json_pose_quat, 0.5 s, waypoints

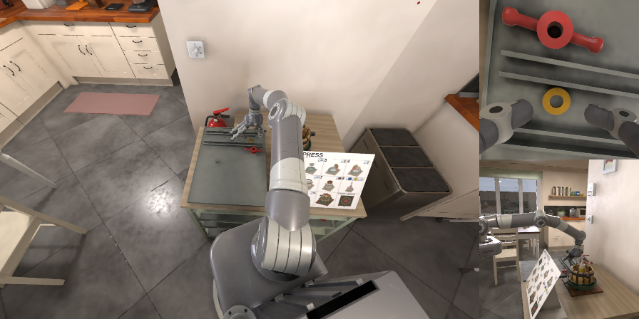R 720 -204 48, -14 11 -98, 27 96 7, 52, tips 0 -39 163, 30 122 160, 0 36 163, -30 124 158. Base. Camera 9 132 907, 55 -20 -81, -34 -94 0
{"arm": {"position": [0.720, -0.204, 0.048], "rotation": [0.077, -0.134, -0.987, -0.045], "gripper": 0.052, "thumb": [0.000, -0.039, 0.163], "index": [0.030, 0.122, 0.160], "middle": [0.000, 0.036, 0.163], "ring": [-0.030, 0.124, 0.158]}, "base": [0.000, 0.000, 0.000]}

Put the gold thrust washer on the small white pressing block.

{"arm": {"position": [0.720, -0.204, 0.041], "rotation": [0.074, -0.134, -0.987, -0.045], "gripper": 0.049, "thumb": [0.000, -0.037, 0.160], "index": [0.030, 0.125, 0.157], "middle": [0.000, 0.034, 0.161], "ring": [-0.030, 0.124, 0.157]}}
